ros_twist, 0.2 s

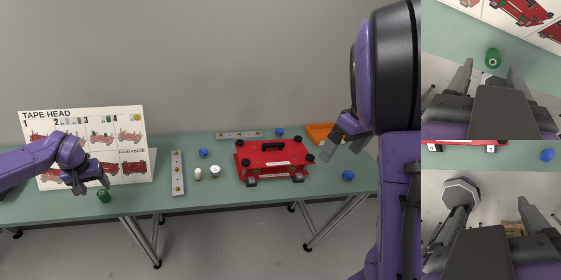R 373 -474 260, 0 0 -100, 0 -100 0, 94. L 593 235 87, 9 0 -100, 0 -100 0, 63. Base. Head -17 43. Camera 130 -25 648, 70 -22 -68, -30 -96 0

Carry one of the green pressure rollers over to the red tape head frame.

right_twist: {linear: {x: 0.000, y: 0.000, z: 0.000}, angular: {x: 0.00, y: 0.00, z: 0.00}}
right_gripper: {position: 0.094}
left_twist: {linear: {x: 0.002, y: 0.002, z: -0.009}, angular: {x: 0.00, y: 0.00, z: 0.00}}
left_gripper: {position: 0.063}
cmd_vel: {linear: {x: 0.000, y: 0.000}, angular: {z: 0.00}}
head: {pan: 0.00, tilt: 0.00}
